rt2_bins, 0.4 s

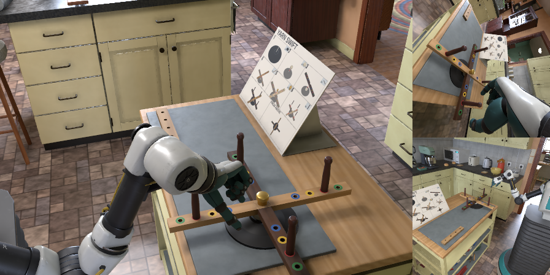R 588 -214 240, 45 -29 -85, 52 85 -1, 40, tips 15 9 125, 15 84 125, 7 44 74, -10 40 66, -21 39 60. Base. Camera 303 -807 841, 30 78 -55, 93 -38 -3

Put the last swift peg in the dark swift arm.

1 128 128 128 128 128 128 149 128 128 128 128 128 128 128 128 128 128 128 128 128 128 128 128 128 128
